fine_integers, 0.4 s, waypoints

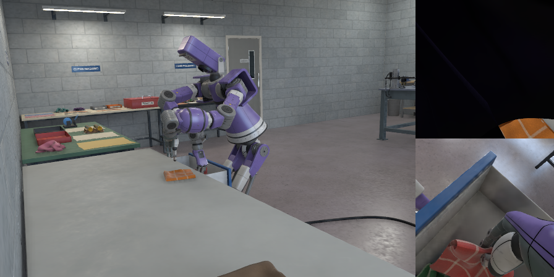R 274 80 719, 5 -52 -85, -8 85 -52, 0, tips 13 49 120, 23 56 126, 4 59 126, -13 51 122. L 516 309 888, -2 -5 -100, 33 94 -5, 47, tips 15 -16 124, 21 -77 126, 4 -78 125, -12 -78 122. Base. Camera 1126 1773 1257, -47 -86 -18, -87 48 -5
27368,8036,71896,-1347,29929,-8459,0,1297,4858,12034,2328,5636,12588,425,5943,12611,-1282,5055,12158,51556,30898,88788,-5312,-30798,800,4651,1499,-1592,12425,2080,-7734,12560,425,-7753,12533,-1243,-7833,12164,0,0,0

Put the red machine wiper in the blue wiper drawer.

27298,8828,71206,-1350,29928,-8441,0,1920,7054,10831,1996,3514,11582,480,4747,12034,-1277,5023,12147,51563,30879,88766,-5314,-30796,802,4683,1521,-1641,12426,2074,-7668,12563,393,-7711,12611,-1239,-7811,12167,-1,2,0
